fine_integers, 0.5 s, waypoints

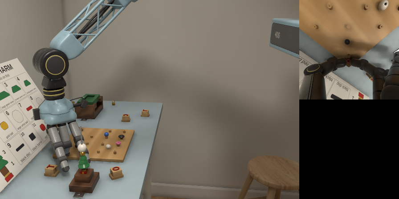R 792 -46 816, -2 2 -100, -62 79 3, 9, tips 0 -19 158, 30 125 157, 0 13 161, -30 121 160. Base. Camera 482 778 1261, 4 -95 -31, -100 -4 0
79180,-4564,81612,10238,-29557,-399,920,0,-1924,15805,3034,12480,15678,0,1326,16062,-3034,12106,16024,0,0,0

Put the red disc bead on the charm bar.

79168,-4639,81413,10239,-29540,-446,805,0,-1920,15674,3034,11923,16187,0,1188,15912,-3034,11982,16045,0,0,4
